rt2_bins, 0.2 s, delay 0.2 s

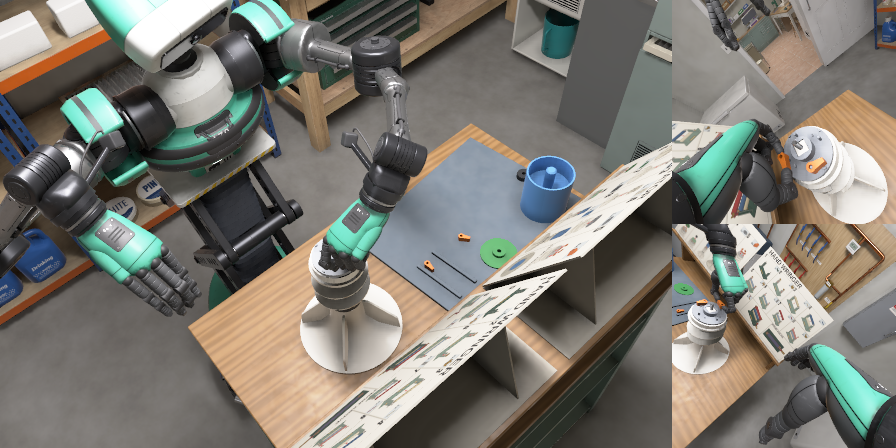R 472 -280 1275, 0 0 -100, 94 34 0, 96, tips 15 -12 123, 21 106 124, 4 106 125, -13 107 122, -28 104 102. L 562 -13 1139, -1 -2 -100, 2 100 -2, 12, tips 18 -28 107, 18 -64 108, 6 -45 63, -10 -43 56, -22 -42 51. Base. Camera 1040 -304 1964, -53 31 -79, 63 77 -12

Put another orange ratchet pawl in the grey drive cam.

0 128 128 128 128 128 128 0 128 128 128 128 128 128 128 128 128 128 128 128 128 128 128 128 128 125 128 128 128 255 128 128 128 128 128 128 128 128 128 128 128 128 128 128 128 128 128 128
